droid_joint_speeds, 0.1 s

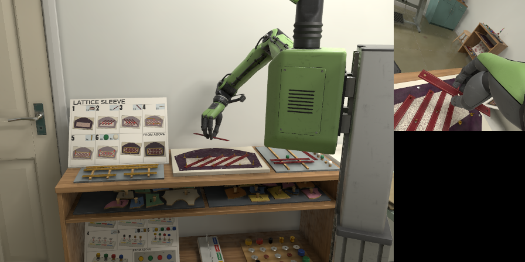R joints -49 115 81 55 60, 430 -419 136, 4 11 -99, 33 94 12, 15, tips 15 31 125, 24 60 126, 6 61 126, -10 40 63. Torso joints 729. Base. Camera -23 891 548, 35 -89 -27, -93 -37 0

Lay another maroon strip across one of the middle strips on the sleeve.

[0.00, 0.00, 0.00, 0.00, 0.00, 1.00, 0.000, 0.000, 0.000, 0.000, 0.000, 0.000, 0.000, 0.000, 0.000, 0.000, 0.000, 0.000, -0.101, 0.000, 0.000, 0.00]
